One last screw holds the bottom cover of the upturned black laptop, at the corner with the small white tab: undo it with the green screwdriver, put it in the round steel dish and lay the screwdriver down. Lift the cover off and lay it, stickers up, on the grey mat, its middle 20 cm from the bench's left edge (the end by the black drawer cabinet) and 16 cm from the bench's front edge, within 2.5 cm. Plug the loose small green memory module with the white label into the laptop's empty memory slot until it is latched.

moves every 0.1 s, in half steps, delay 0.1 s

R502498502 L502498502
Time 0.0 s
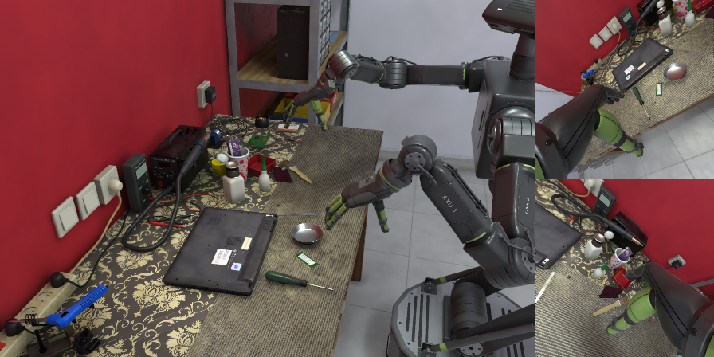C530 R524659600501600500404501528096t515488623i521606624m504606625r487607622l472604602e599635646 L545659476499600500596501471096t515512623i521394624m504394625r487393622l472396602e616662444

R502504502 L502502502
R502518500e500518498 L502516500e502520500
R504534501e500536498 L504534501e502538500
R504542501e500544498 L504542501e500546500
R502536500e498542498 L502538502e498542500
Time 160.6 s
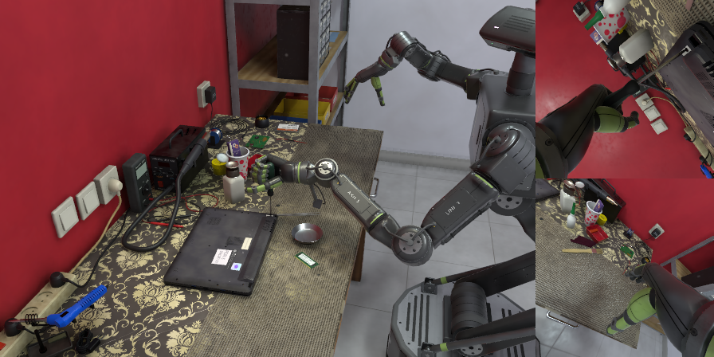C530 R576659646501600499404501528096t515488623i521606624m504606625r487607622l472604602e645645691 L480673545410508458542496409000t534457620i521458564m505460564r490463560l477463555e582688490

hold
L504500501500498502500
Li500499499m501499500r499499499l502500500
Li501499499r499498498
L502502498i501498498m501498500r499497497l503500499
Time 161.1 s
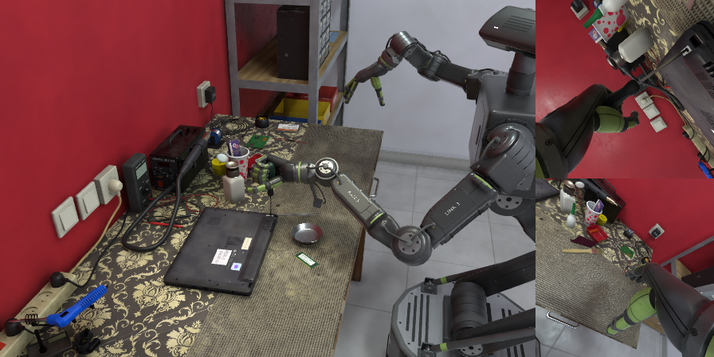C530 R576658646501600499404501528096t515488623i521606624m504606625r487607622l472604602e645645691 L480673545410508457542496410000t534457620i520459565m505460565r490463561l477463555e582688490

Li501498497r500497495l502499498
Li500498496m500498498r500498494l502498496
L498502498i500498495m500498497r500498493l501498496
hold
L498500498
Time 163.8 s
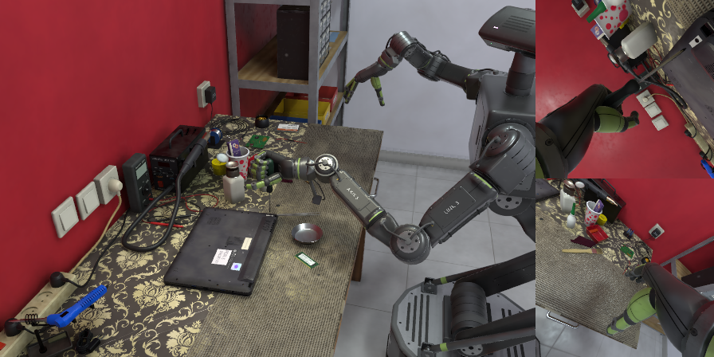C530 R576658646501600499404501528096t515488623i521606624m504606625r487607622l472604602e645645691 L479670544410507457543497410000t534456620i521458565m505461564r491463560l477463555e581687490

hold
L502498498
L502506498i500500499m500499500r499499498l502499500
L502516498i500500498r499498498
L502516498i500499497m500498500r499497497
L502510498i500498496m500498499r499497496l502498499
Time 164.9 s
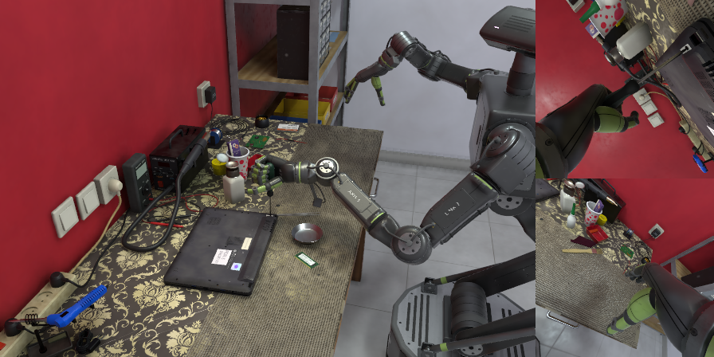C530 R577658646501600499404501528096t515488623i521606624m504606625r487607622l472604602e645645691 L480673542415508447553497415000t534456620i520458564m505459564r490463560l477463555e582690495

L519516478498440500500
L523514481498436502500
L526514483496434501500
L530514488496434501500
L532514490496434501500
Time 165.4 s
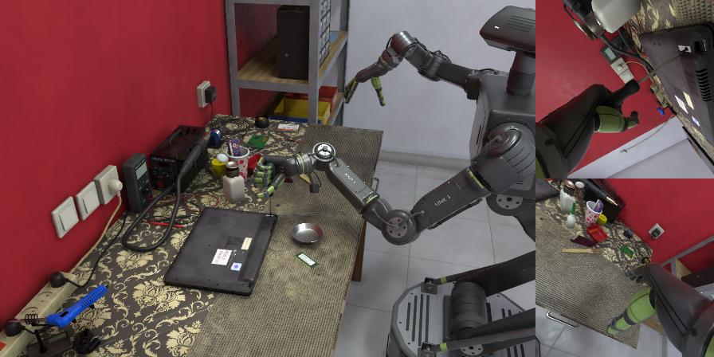C530 R577658646501600499404501528096t515488623i521606624m504606625r487607622l472604602e645645691 L488674536458510410590497457000t534456620i520458564m505459564r490463560l477463555e580690519

L531512494496434501500i500499500m500501500r500499499l501500500
L531512498494436501500i500499499r501499498l500499500
L528512502494444501500i501498498m501501499r501498497e474430565
L524514501496452499500i501498496m501500498r501497495l500499498e473422553
L520512499496458499500i501498495m501499497l501499497e481418554
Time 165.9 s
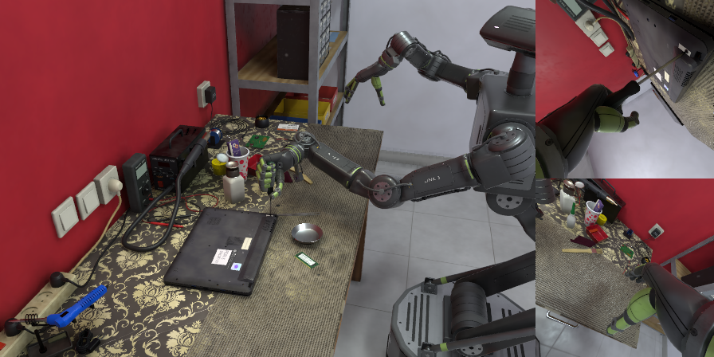C530 R577658646501600499404501528096t515488623i521606624m504606625r487607622l472604602e645645691 L498674535513510401599497513000t534457620i521458565m506461565r490463560l477463555e574673538

L514508498496474499500m500498497r501498494e489446539
L508504497e494480513
L502500496e496494501
L502498496496498499500i500499499m499500500r499499499l502500500e498494502
Li499499498m499499500r498499498e498494502
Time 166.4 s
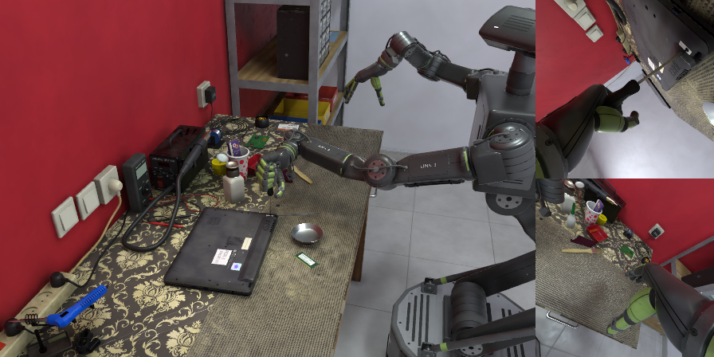C530 R576659646501600499404501528096t515488623i521606624m504606625r487607622l472604602e645645691 L499674535521509403598496521000t534457620i521458565m506460564r491463560l477463555e572666541

L504496499r498498497l502499500
L502496496i499498496m499498499r498498495l502498498
L502494496i500498495m500498498r500498495l501498497
Lm500498497r501498494l501498496e495492495
L502494498
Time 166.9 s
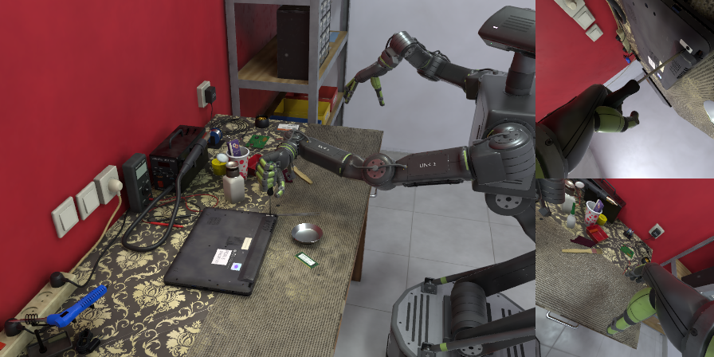C530 R576659646501600499404501528096t515488623i521606624m504606625r487607622l472604602e645645691 L499673535521507403598497521000t534456620i520458564m505459564r490463560l478463555e571665540

L502492496
L502492498i501500499m501501500r500499499l500500499
L502490498i501499499r500498498e494490497
L502488498m501501499r500497497l500499499e495488495
L502488496i501498497m501500498r500497496e495490495
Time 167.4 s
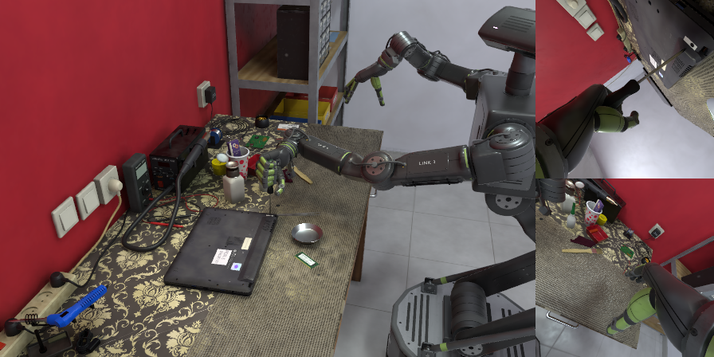C530 R576658646501600499404501528096t515488623i521606624m504606625r487607622l472604602e645645691 L499671535521507403598497521000t534456620i521458565m506460565r490463561l477463555e570663539

L501490496i501498496m500499497r500498495l500497498
Li500498495m499498496r500498494l501497497
hold
hold
L492498497502520500500i499499499m500500501r500499498l502501499
L484500496502540500500r499498497
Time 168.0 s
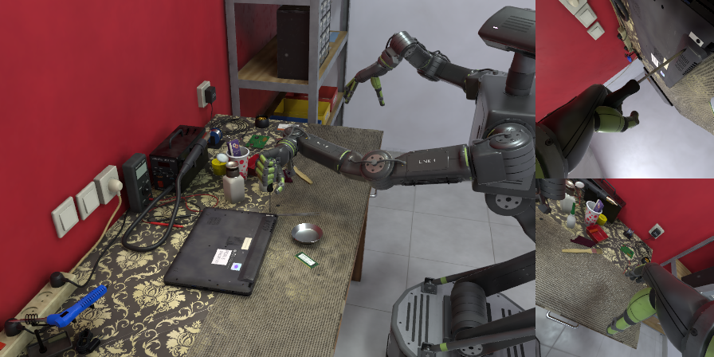C530 R576659646501600499404501528096t515488623i521606624m504606625r487607622l472604602e645645691 L498670536515508402599497515000t534456620i521458564m505460564r490463560l477463555e569665535

L481500494500546500500i499499498m500499501r499497496l502501498
L478500495500550500500i500498497m500498499l501499497
L472500500500566500500i501498496m500498498r500498495e507538396
L463500507500586500500i501499495m500499497r501498494l500497497e512530371
L462498515500596500500e520516361
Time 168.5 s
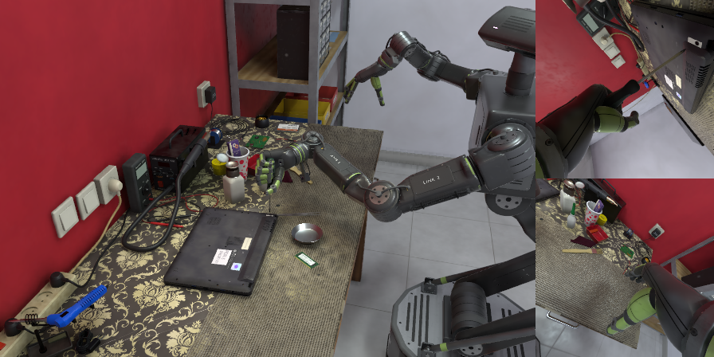C530 R576658646501600499404501528096t515488623i521606624m504606625r487607622l472604602e645645691 L488670537458508410590497457000t534456620i521458564m505459565r490463560l477463555e571677508

L465498520500596498500e523498364
L470498526500594498500i500499499m500500499r500499498l501500500
L476498533500592500500m500501499r499498498
L484498534500588500500i500498499r499497497
L491496535502584498500i500497497m500500498r499497496l501498498
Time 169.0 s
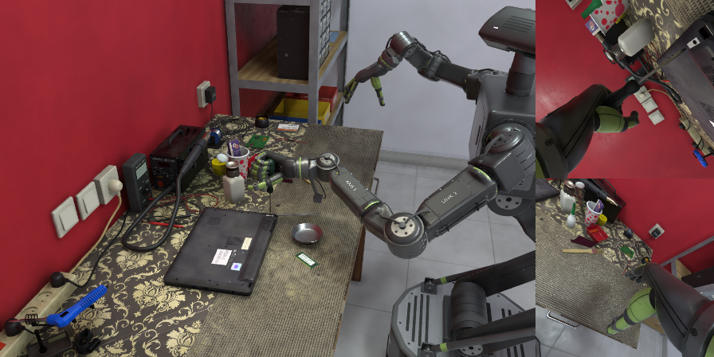C530 R576658646501600499404501528096t515488623i521606624m504606625r487607622l472604602e645645691 L479670546406507466534496406000t534456620i521458565m505460565r490463561l477463556e576671477

L496496534502578498500i500498496m500499497r500498495l501498497
L501494526502568500500i500498495m500498497r500498494l501497497
L502492518502560500500
L502492516502554498500e474424515
L500494512500538498500i500500499m500500501r500499498l501500499
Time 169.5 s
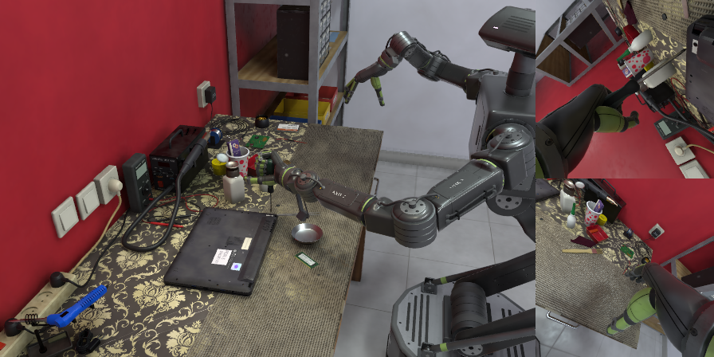C530 R576658646501600499404501528096t515488623i521606624m504606625r487607622l472604602e645645691 L479670557405506530470496405000t534456620i520458564m505460564r490463560l477463555e572649471

L501500506498518498500i501500498r501498497l500500499
Ll500500498
Li501499496m500499498r501497495
Li500498496m500499497r500498495l500499496
Li499498495m500499496r499498494l501498496
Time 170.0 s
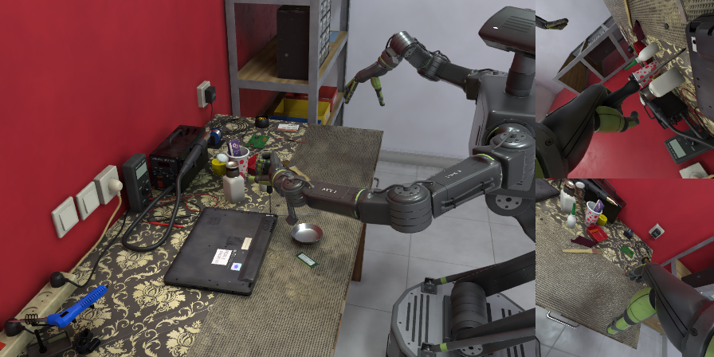C530 R576658646501600499404501528096t515488623i521606624m504606625r487607622l472604602e645645691 L479670559409507542458496409000t534456620i521459564m505460565r491463560l477463555e571648473

hold
Li500499499m500500499r499499498l501499500
Lr500498498l502498501
L502496502i501498498m500499500r500497497
Ll501498499
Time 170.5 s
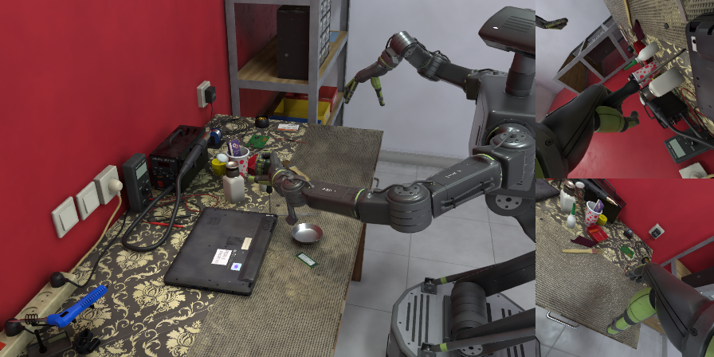C530 R576658646501600499404501528096t515488623i521606624m504606625r487607622l472604602e645645691 L479670559409507542458496409000t534456620i521458565m505460565r490463561l478463556e571647473

Li500498496m500498499r500497495l501498498
L502500498i500498495m500499497r500498494l500498496
L502506498
L502512500
L502512502i500500499m500500499r500499498l501500499
L502508500
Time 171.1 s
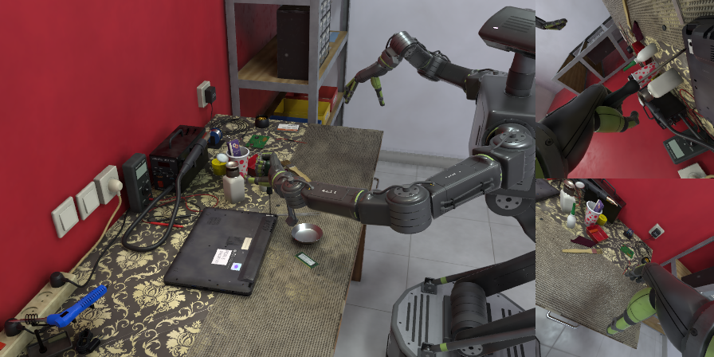C530 R576658646501600499404501528096t515488623i521606624m504606625r487607622l472604602e645645691 L479672560409507542458496409000t534456620i521458564m505460564r490463560l477463555e571649474

L504508501i500499498m500501499r500498497
L502508498500496500500i500498497r499498495
L499512492500482500500i500498496m500500498l501499497
L496514485500466502500m500499497r500498494l501498497
L499514480500454502500
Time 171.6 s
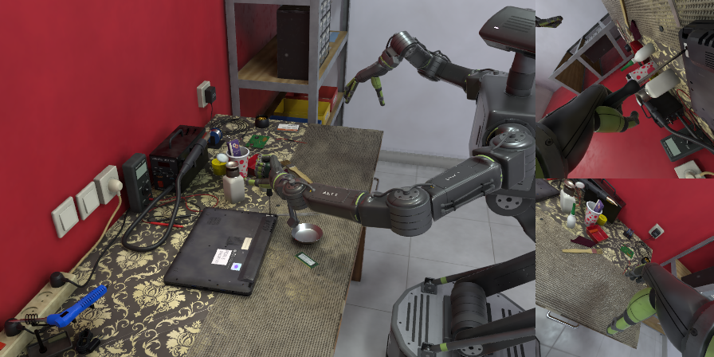C530 R576658646501600499404501528096t515488623i521606624m504606625r487607622l472604602e645645691 L479673558406507533467497406000t534456620i520458565m505460564r490463560l477463555e572653472

L499514476500446502500
L500514470500438502500i500499499m500499500r500499499l501500500e533622524
L500514466499430504500i500499498r500498498e528616548
L505514464501428504500i501498497r501497497
L510514465501428504500i501498496m501499499l501499498
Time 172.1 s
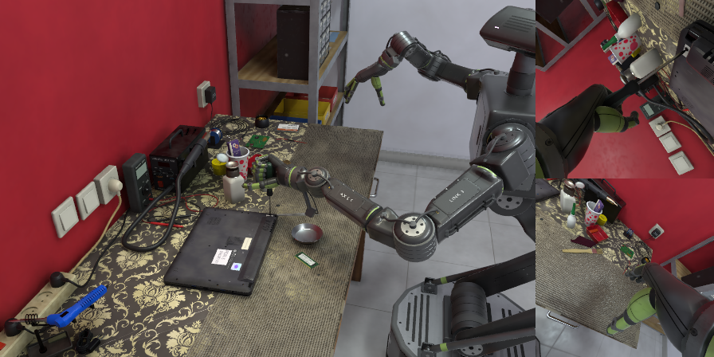C530 R577658646501600499404501528096t515488623i521606624m504606625r487607622l472604602e645645691 L478673548404508474526496404000t534457620i521458565m505460565r490463561l477463556e577675479

L516514468499428504500i501498495m501498498r501497495l501498498
L522512473499428506500i500498495m500498497r500498494l501497497
L525512475497426506500
L527514479498428504500
L530514484498428504500i500500499m500501499r499499498l501500499
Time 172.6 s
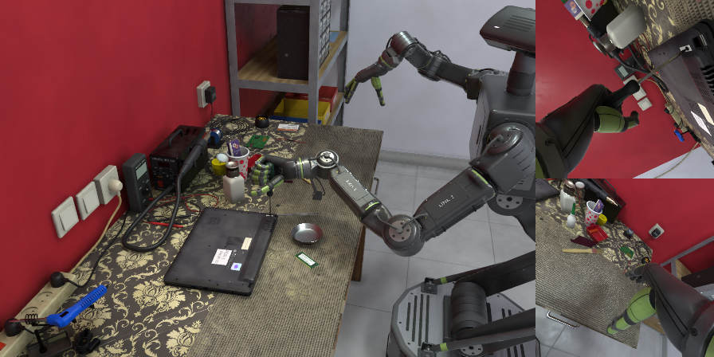C530 R577658646501600499404501528096t515488623i521606624m504606625r487607622l472604602e645645691 L484673539435509425575496434000t534456620i521458564m506459564r490463560l477462555e576685503

L532512486496428503500i500499499m500502499r499499497
L534512490496428501500i500499498r499498496l501501498
L533512494496430501500i500498497m499501498
L531512498494438501500i500498496m499499497r501498495l501499497
L526512499494450501500i500498495m500498497r501498494l502498497
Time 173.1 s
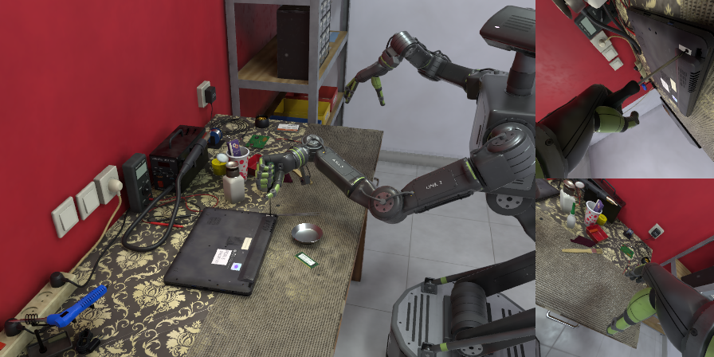C530 R577658646501600499404501528096t515488623i521606624m504606625r487607622l472604602e645645691 L494674535493510401600496492000t534457620i520458565m505461564r489463560l477464555e573676530

L522512501494456501500e491430573
L516508500494466501500i501499498m501499500r500499499l501499500e494434560
L511504495496482499500r500498498l501498501e496466530
L504502497i501498497m501498500r500497497e499490508
L502498496i501498496l501498499e498494502
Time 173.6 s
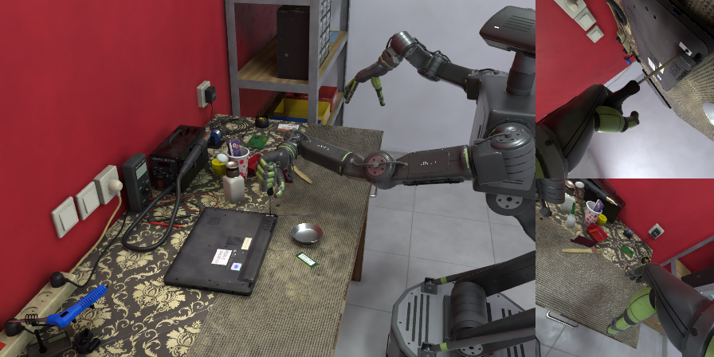C530 R576659646501600499404501528096t515488623i521606624m504606625r487607622l472604602e645645691 L499674536521509403598496521000t534457620i521458565m506460565r490463561l477463556e571664541

Li500498495m500498498r500497495l500498497e498494500
L502496498i500498495m500498497r500498494l500499496
L502494498
hold
L502494496i500500499m499501499r500499498l502500500
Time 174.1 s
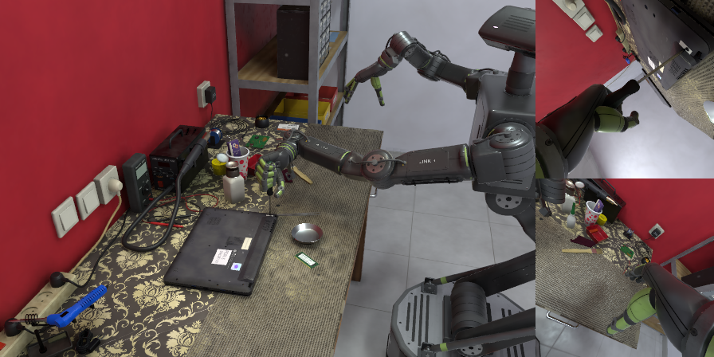C530 R576659646501600499404501528096t515488623i521606624m504606625r487607622l472604602e645645691 L499673536521507403598496521000t534456620i521458564m506459564r490463560l477463555e570663540

L502492496e495492495
L502492496i499499499m499501499r500498497e495490495
L502492496i499498497m499500498r500497495l502499498e494490499
L502494496i499497496m499500497l501498497
L502490496m500499497r499498494l501497496
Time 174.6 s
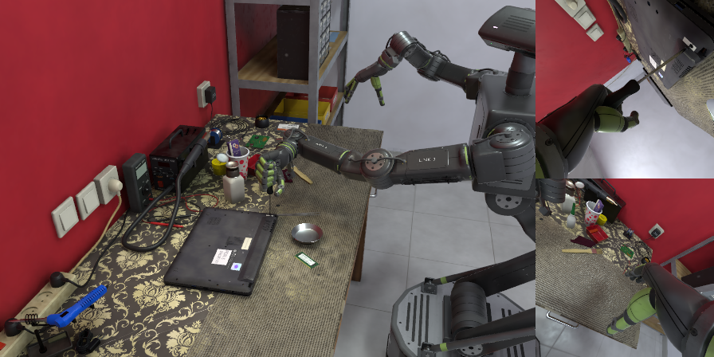C530 R576659646501600499404501528096t515488623i521606624m504606625r487607622l472604602e645645691 L499672536521507403598496521000t534456620i520458565m505461564r490463560l478463555e569662539

L502488498
L502488498
L502492498i502500498m501499500r501499498l500500499
Li503500497m502498500r501498498l499499499
Li503500496m502498500r501497497
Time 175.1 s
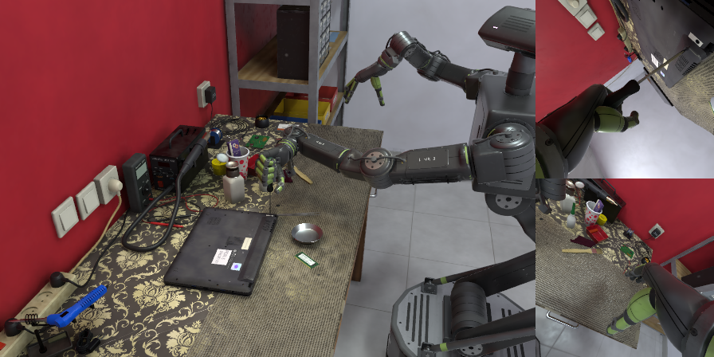C530 R576658646501600499404501528096t515488623i521606624m504606625r487607622l472604602e645645691 L499670536521507403598496521000t534456620i521458565m506460565r490463561l477463555e569661538

Li502499495m501498499r500497495l500499498
Li500498495m500498498l500498497
Li498498495m498499497r499498493l501498496
L502498496
L503498494i499499500m499501499r499499498l502500500
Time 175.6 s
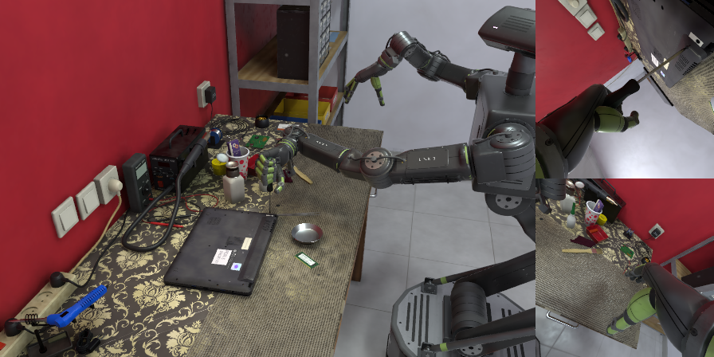C530 R576658646501600499404501528096t515488623i521606624m504606625r487607622l472604602e645645691 L499670536521507403598496521000t534456620i521459564m506459564r490463560l477463554e569661538

Lr500498498
Li500498499r500497497l502499500
Li500497497m500500498r500497496l502498498
Li500498496m501500497r500498495l501498497
L502494496i500498495m501499496r500498494l501498496
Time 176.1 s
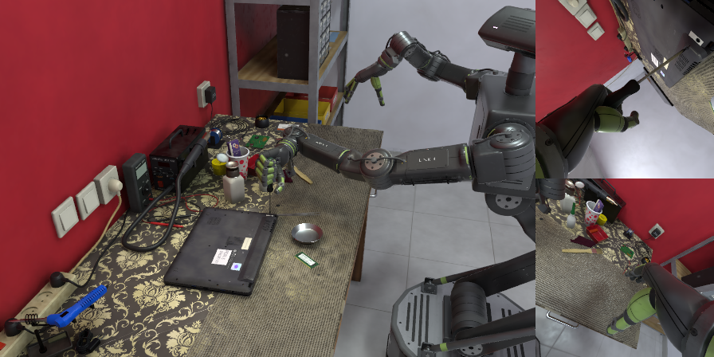C530 R576658646501600499404501528096t515488623i521606624m504606625r487607622l472604602e645645691 L499670535521507403598496521000t534456620i520458565m505460565r490462561l478463556e569661538

L504480497
L502466496
L501468492500510500500i501500499m499499501r500499498l500499499
L503478488500522500500i501500498r500498497l499499499
L504490482500528500500m498498501l499499499
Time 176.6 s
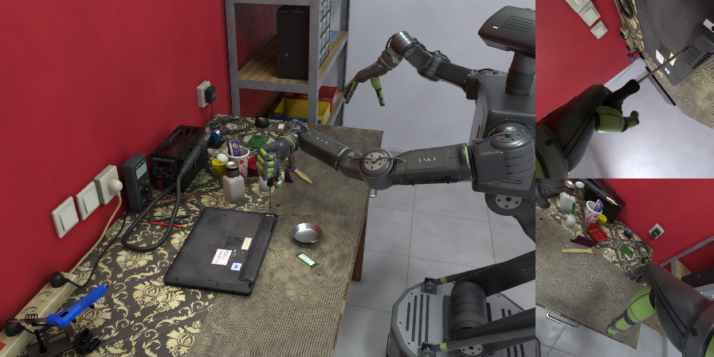C530 R576659646501600499404501528096t515488623i521606624m504606625r487607622l472604602e645645691 L499664535516507402599496516000t534456620i521459565m505460565r490463560l477463555e567663530

L502496482500534500500i500498496m499498499r499497495l499498498
L502498482500536498500m500499498r499498495l500498497
L504496484500536498500i499498495m501500496r499498494l502498497
L504496486500534498500
L504498486500534500500i500499499m501501499r501499498l502500500
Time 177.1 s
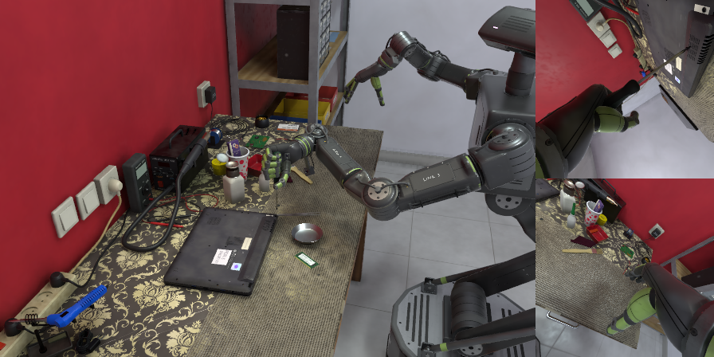C530 R576658646501600499404501528096t515488623i521606624m504606625r487607622l472604602e645645691 L498663530483507402598495483000t534456620i520458564m505459564r490463560l477462555e568671509

L503498488500536500500i501499499r501498498l502500500
L505498489500536498500i501498498m501500499r501497497
L505496491500536498500i501498497r501497496l502499498
L505496491500536500500i500498496m501499498r500498495l501499497
L505498493502534500500i500498495m500499497r499498494l500498496
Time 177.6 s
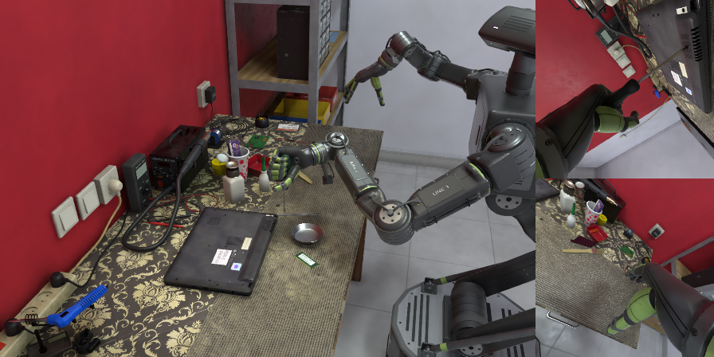C530 R576658646501600499404501528096t515488623i521606624m504606625r487607622l472604602e645645691 L498663529451507413587495450000t534456620i521458565m506460565r491463561l478463556e572675490

L505498495500534498500
L507498495500536498500
L507496495500536498500i500500499m499500500r500499498l501500500
L508496497500536500500i499499499r500498498l501499500
L508498497502536500500m499499500r499497497
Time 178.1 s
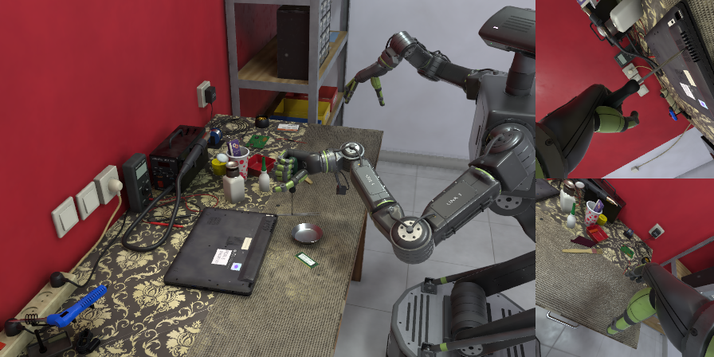C530 R576658646501600499404501528096t515488623i521606624m504606625r487607622l472604602e645645691 L498663528423507437563494422000t534456620i521459565m505460565r490463561l477463555e579672473

L510498499502536498500i499498497m500499499r499497496l501498498
L512498500500538498500i500498496m500499498r500498495l501498497
L512496500500538498500i501498495m501499496r500498494l501498496
L512496500500536498500
L514498502500536500500
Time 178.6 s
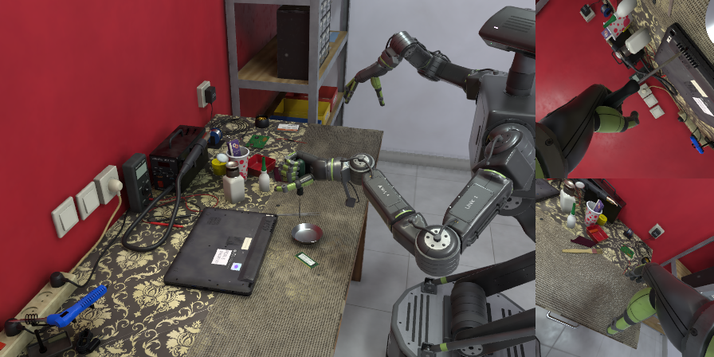C530 R576658646501600499404501528096t515488623i521606624m504606625r487607622l472604602e645645691 L501663530406508467532494406000t534456620i521458564m506460564r490463560l477463555e588665457

L514500504500536500500i500500499m500501500r500499498l501500500
L514504504500534498500i500499498m499500500r500498498
L512510503500528498500r500497497l500499499
L510520501500518500500i500498497m500499499r500497496
L506530499i500498496m501498498r500498495l500498497
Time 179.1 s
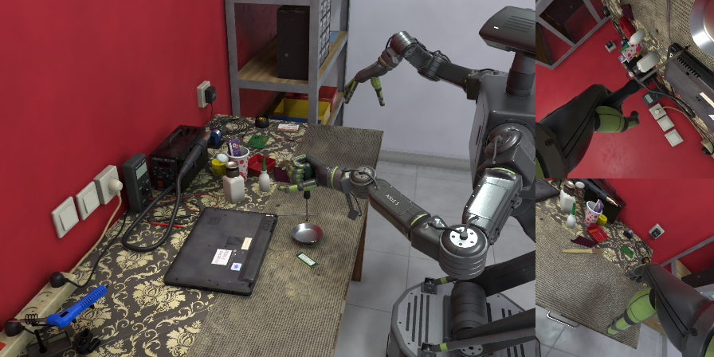C530 R576658646501600499404501528096t515488623i521606624m504606625r487607622l472604602e645645691 L503665532401509493507493400000t534456620i521458565m505460565r490463561l477463555e595659449

L504536499r500498494l501498497
L504536499
L502524500
L502512500i500499499m499501499r500499498l501500500
L502508500i501499498m499501498r499498497l502500499
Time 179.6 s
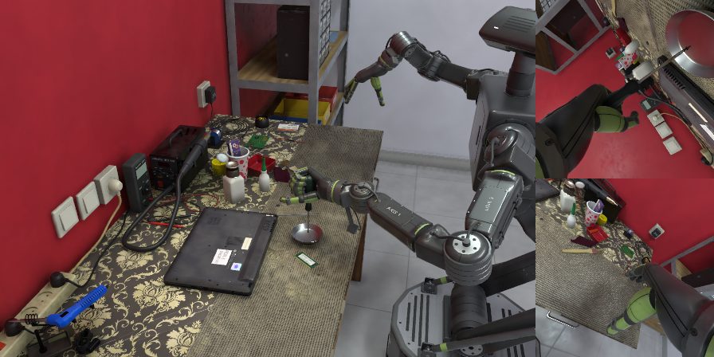C530 R576658646501600499404501528096t515488623i521606624m504606625r487607622l472604602e645645691 L504674532401508494505494400000t534456620i520458565m506460565r490463560l477463555e597664449

L502508500i501499497r499497496
L502504500i501498496m500500497
Li500498495r500497495l501498497
Lm501499497
hold
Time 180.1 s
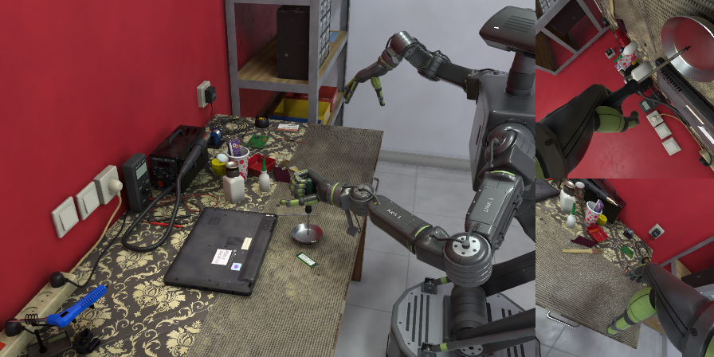C530 R576658646501600499404501528096t515488623i521606624m504606625r487607622l472604602e645645691 L504675532401508494505494400000t534456620i521458564m505460564r490463560l478463555e597664449

hold
hold
L502500498500500500500
hold
Li500499499m500499500r500499498l500499499
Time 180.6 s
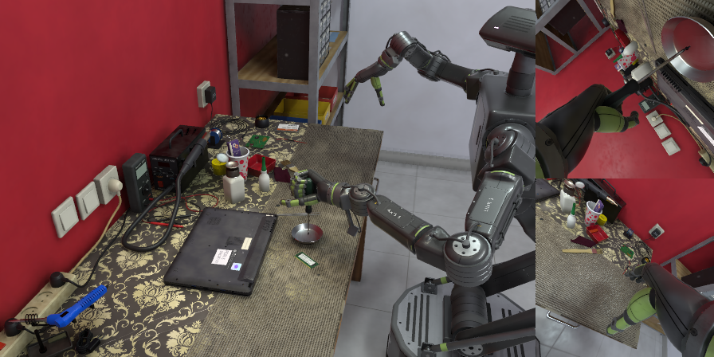C530 R576658646501600499404501528096t515488623i521606624m504606625r487607622l472604602e645645691 L504675531401509494505494400000t534456620i521458564m506460564r490463560l478463555e597664449

L500500500r500499497
Lm499498501r500498496
Li499498497m499498499r500498495l500499498
Li499498496r500498494l500498497
Li500498495m500499497r500498493l501498496
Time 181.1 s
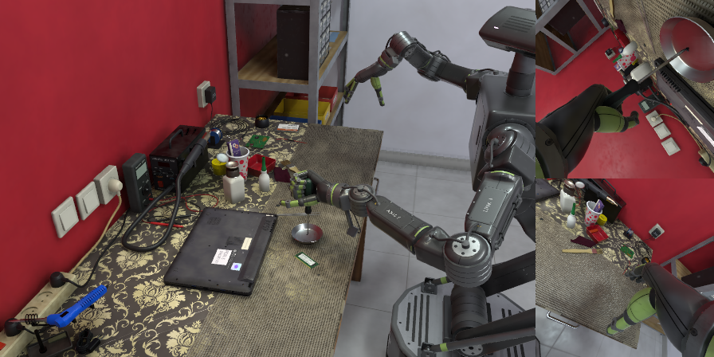C530 R576658646501600499404501528096t515488623i521606624m504606625r487607622l472604602e645645691 L504675531401509494505493400000t534456620i520458565m505459565r490463560l477463555e597664449

hold
hold
L502490500i501499499m501501499r500498499l502500500
L502482500m502501499r500497499l502500501
L502466500i501499498m502501498r499496498
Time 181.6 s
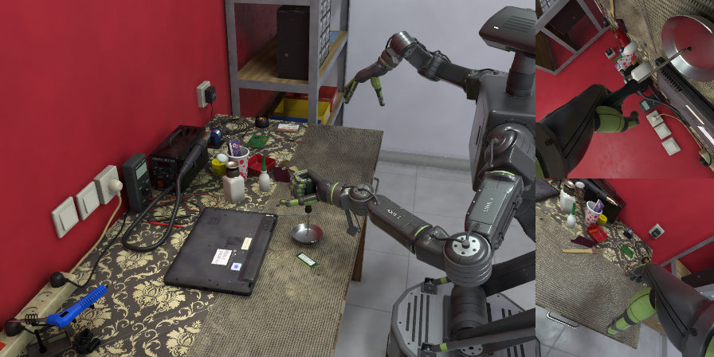C530 R576658646501600499404501528096t515488623i521606624m504606625r487607622l472604602e645645691 L504673532401509494505494400000t534456620i521458565m506460565r490463561l478463556e597663449

L502456500i501498496l501498499
L504466501i500498495m500499497r499498495l500498497
Lm498499497r500498493l500498496
hold
hold
